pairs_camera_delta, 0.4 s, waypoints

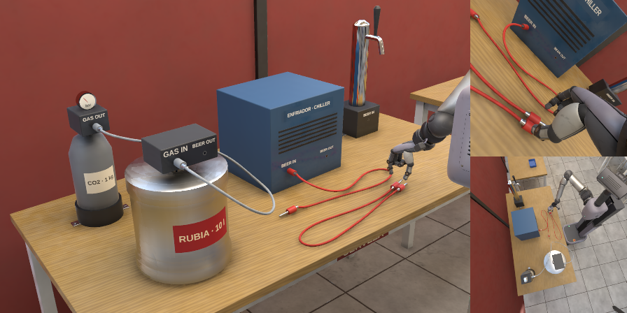R 478 50 1551, -6 94 34, -61 -30 73, 23, tips 13 15 104, 12 64 105, 5 37 62, -9 34 55. Base. Camera 749, -4 -91 -41

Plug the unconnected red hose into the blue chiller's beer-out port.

position x=-5 y=-13 z=-10 rotation rx=-1.2 ry=+27.9 rz=+19.7 grip=-1 thumb thumb_x=+0 thumb_y=+0 thumb_z=+0 index index_x=+0 index_y=+0 index_z=+0 middle middle_x=+0 middle_y=+1 middle_z=+0 ring ring_x=+0 ring_y=+0 ring_z=+0 | base forward=+0 left=+0 turn_left=+0.0
